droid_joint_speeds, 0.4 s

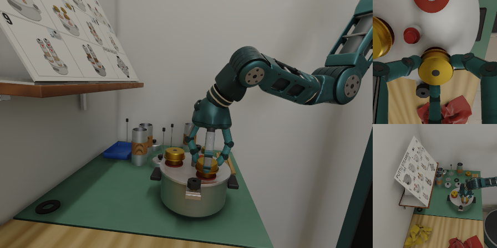R joints -22 21 81 -33 -79 -123, 527 120 145, 0 1 -100, -82 57 0, 48, tips 0 -31 152, 29 17 152, -28 16 152. Torso joints 827. Base. Camera 576 568 341, 2 -97 -22, -100 -4 7

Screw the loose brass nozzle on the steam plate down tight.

[-0.01, 0.02, -0.02, -0.03, -0.05, 0.08, 0.77, 0.000, 0.000, 0.000, 0.000, 0.000, 0.000, 0.000, 0.000, 0.000, 0.000, 0.000, 0.000, 0.000]
